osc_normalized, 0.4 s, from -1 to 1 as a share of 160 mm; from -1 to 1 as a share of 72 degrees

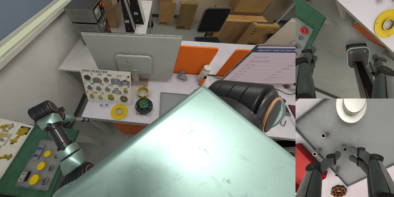R 208 -541 61, 5 4 -100, 94 32 6, 18, tips 0 -18 146, 12 17 147, -12 17 146. L 501 199 243, 0 0 -100, -16 -99 0, 126, tips 0 75 145, 12 -74 147, -12 -74 147. Base. Camera 105 -42 886, 39 -30 -87, -60 -80 0

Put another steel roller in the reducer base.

[0.002, 0.002, -0.101, 0.000, 0.000, 0.000, 0.72, 0.000, 0.000, 0.000, 0.000, 0.000, 0.000, 0.000, 0.000, 0.000, 0.000, 0.000, 0.000, 0.000, 0.000, 0.000, -1.00, 0.000, 0.000, 0.000, 0.000, 0.000, 0.000, 0.000, 0.000, 0.000, 0.000, 0.000, 0.000]
